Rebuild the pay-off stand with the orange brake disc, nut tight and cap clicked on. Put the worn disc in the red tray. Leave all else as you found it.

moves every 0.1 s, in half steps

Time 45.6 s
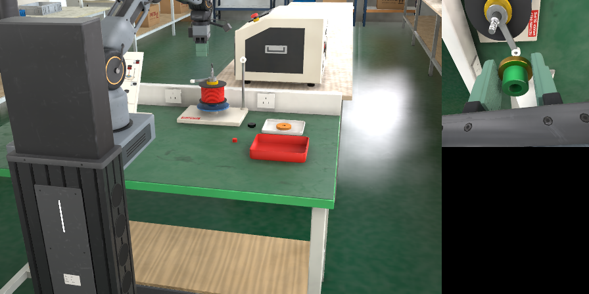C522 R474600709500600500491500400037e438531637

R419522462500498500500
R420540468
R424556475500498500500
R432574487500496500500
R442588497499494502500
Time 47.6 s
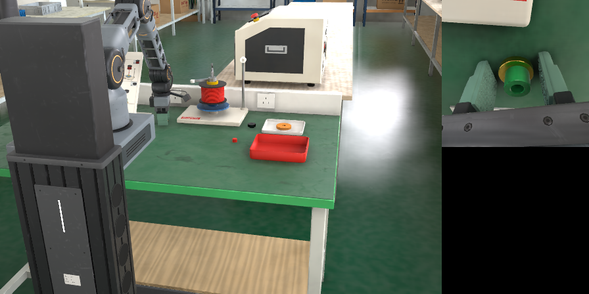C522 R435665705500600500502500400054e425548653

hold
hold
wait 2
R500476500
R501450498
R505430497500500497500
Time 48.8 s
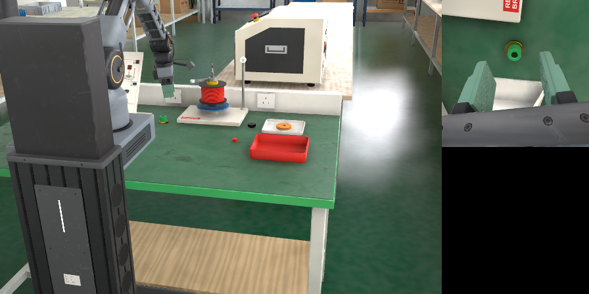C522 R445633702511599501505501400054e424529640

R555414497499496483500
R563420504500496482500
R574432516501494480500
R582442528501494480500
R585458539500496482500
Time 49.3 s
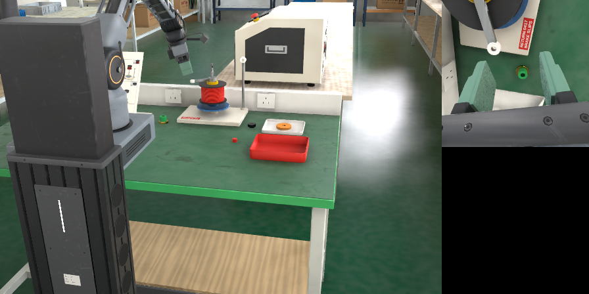C522 R464614706528596503510500400054e426523634

R583472545500496482500
R568484540502496486500
R549494532503498490500
R527498518502498494500
hold
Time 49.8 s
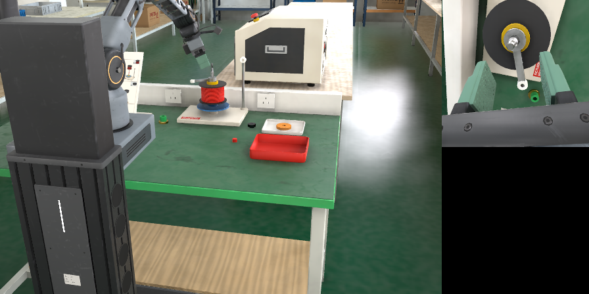C522 R478611714537593505512500401054e431530639

hold
hold
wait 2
R494514500498500511477
R489528501496500523500
R487534500497500529500
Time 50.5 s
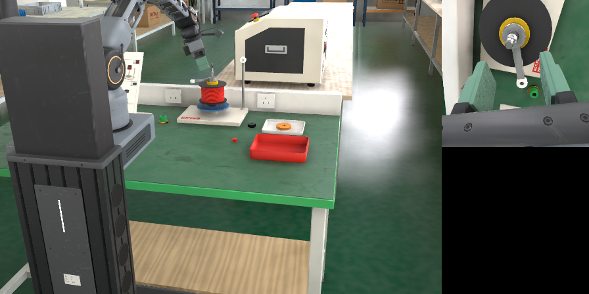C522 R476614714529596503512500401054e433532640

R486534498497502529500
R489536498496500526500
R492540501497500521500
R494536500500500513500
R496528499500500506475
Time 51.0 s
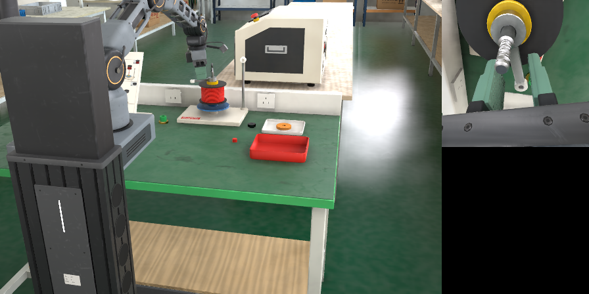C522 R474624714508600501512500401031e437539643

R498518499
R501508498
R502502501
R502502501
hold
hold
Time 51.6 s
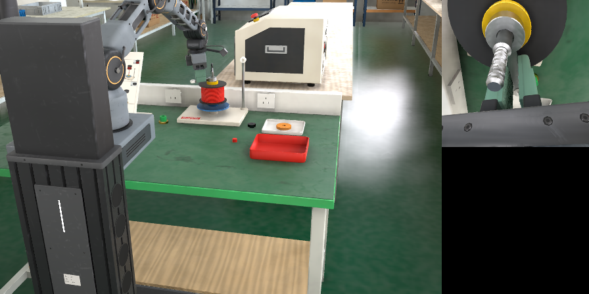C522 R473626714508600501512500401011e438540644

R502490501499500507500
R502474501498500514500
R502452501498500511500
R502436501
R500428500
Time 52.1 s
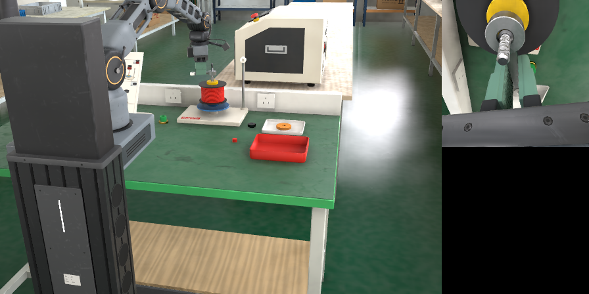C522 R473617714500600499511499401011e439538642

R501428498
R504434495
R512450486500504500500
R523492467500510500500
R534534451500516500500
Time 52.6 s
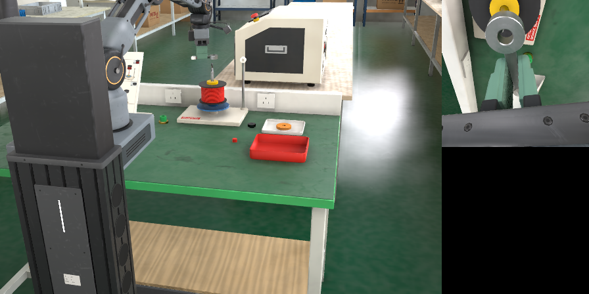C522 R476604710500600500508500400011e438532637

R544558443501518498500
R548568438501520498500
R546572434498522499500
R546572434498520499500
R547572435500520497500
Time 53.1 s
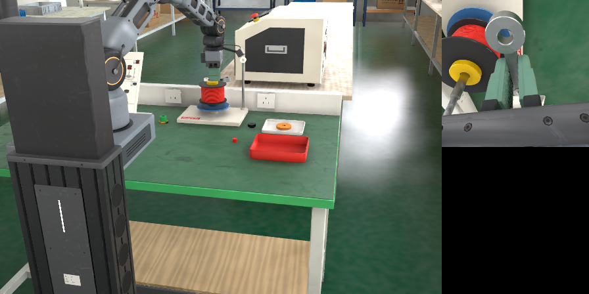C522 R489622693501600500489500401011e445531632

R549572434500520497500
R547570433498520499500
R546572434500520500500
R547572435501520498500
R546572437500520497500
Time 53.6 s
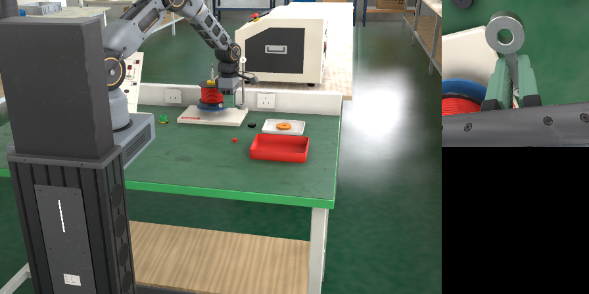C522 R502642675502600500470500405011e456537629

R541572443498518499500
R533572452498514499500
R520566470498510499500
R509556487
R503540497
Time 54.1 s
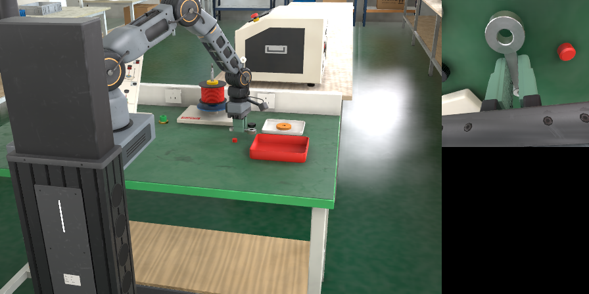C522 R509661664502600498459499409011e464548628

R501526498501500498520
hold
R500504500500500500500
hold
hold
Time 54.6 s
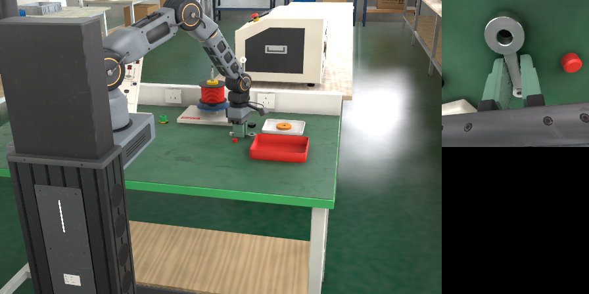C522 R509664664502600499459500409020e465550629

hold
hold
hold
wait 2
R500474500
R498448499500500500540
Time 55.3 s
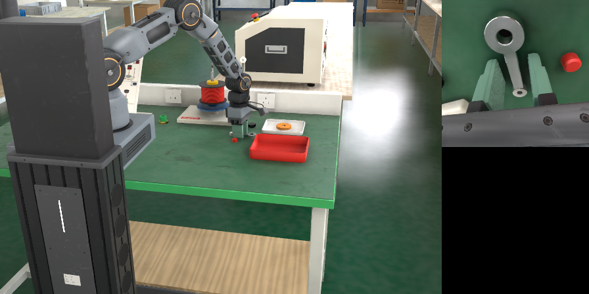C522 R509662664503600499459500409031e465549628

R488432487498494493540
R474428472493488486540
R458434456491480477540
R448446447488474468540
R447458457490472465540
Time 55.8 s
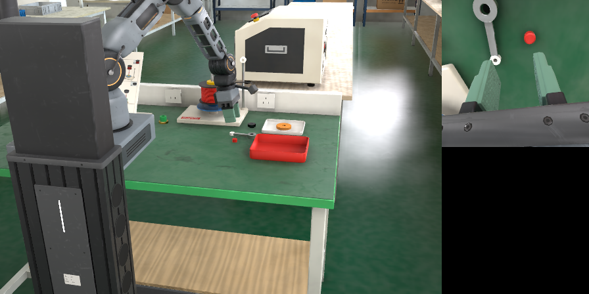C522 R501645655520598494473500404046e453529623

R451466474492472467540
R453470484493474468539
R457472498495474466500
R458476512496474465500
R461478524500472463500
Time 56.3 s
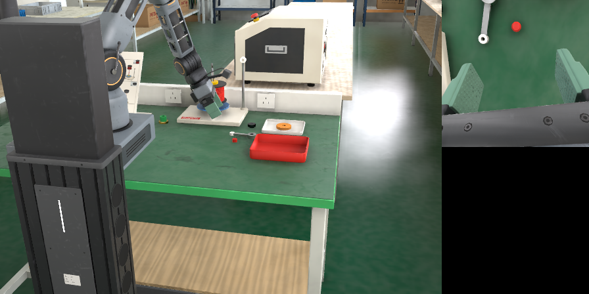C522 R488636652551586498498499400091e439518621

R460480550504468459500
R459484578505464454500
R464490598508464454500
R470496603511466459500
R474498604513470464500
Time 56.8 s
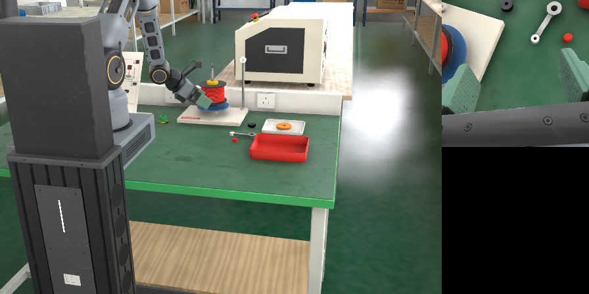C522 R478633673578558524530500405094e429524634

R476500608513472466500
R476502608515472468500
R475502603516472469500
R481500584515476473500
R486500562511482481500
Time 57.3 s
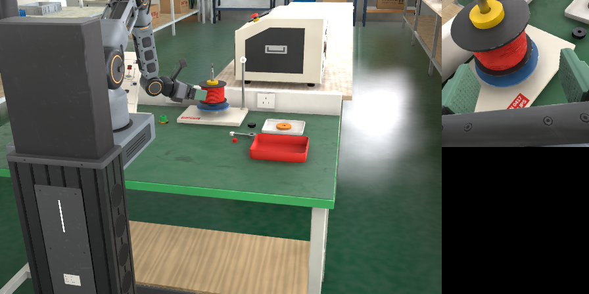C522 R471633701581529551553500415094e424538647

R494500534506490490500
hold
R502500501
hold
R503502500
R515508507
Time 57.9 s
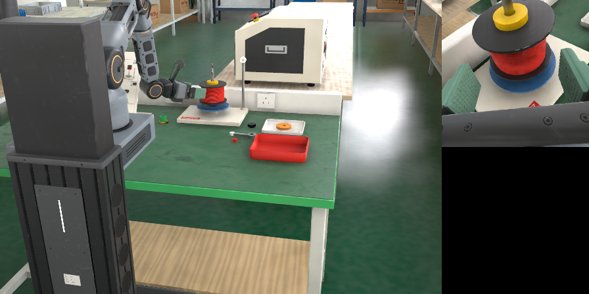C522 R470633705580524555557500418094e424541649

R528516519
R536518526
R535516524
R533508520
R530504520
